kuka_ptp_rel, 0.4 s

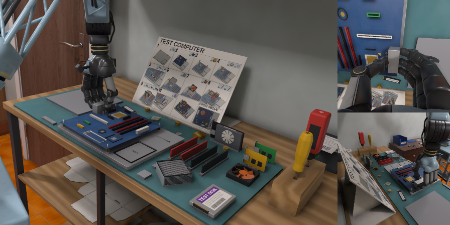R joints -15 36 35 101 -30 55 -38, 565 415 69, 1 -9 -100, -21 97 -9, 22, tips 0 -24 176, 30 22 177, 0 22 177, -30 22 177. Torso joints 463. Base. Camera 79 -598 514, 57 72 -39, 80 -59 8

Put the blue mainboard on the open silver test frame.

PTP_REL {A1 0.26, A2 -0.03, A3 0.11, A4 0.17, A5 0.11, A6 -0.42, A7 -0.15}
GRIP(24.6)
SET_thumb({thumb_x 0.0, thumb_y -24.0, thumb_z 10.5})
SET_index({index_x 0.0, index_y 9.8, index_z 2.4})
SET_middle({middle_x 0.0, middle_y 10.3, middle_z 2.3})
SET_ring({ring_x 0.0, ring_y 9.4, ring_z 2.0})
